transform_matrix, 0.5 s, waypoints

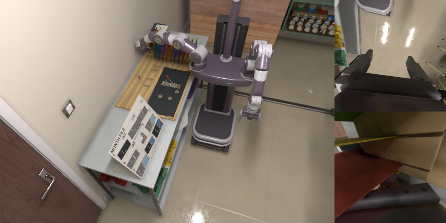R -223 -723 32, -66 -5 -75, 74 5 -67, 0. L 402 228 114, 0 0 -100, 0 100 0, 94. Base. Camera 1373 61 1482, -54 -22 -81, -29 95 -6
right matrix: -0.076 0.745 -0.663 -0.223 0.997 0.054 -0.053 -0.723 -0.004 -0.665 -0.747 0.032; gripper: 0.000
left matrix: -1.000 0.000 -0.001 0.402 0.000 1.000 0.002 0.228 0.001 0.002 -1.000 0.114; gripper: 0.094
base: 0.000 0.000 0.000

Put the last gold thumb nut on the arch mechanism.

right matrix: -0.081 0.769 -0.634 -0.181 0.997 0.063 -0.050 -0.722 0.001 -0.636 -0.772 0.031
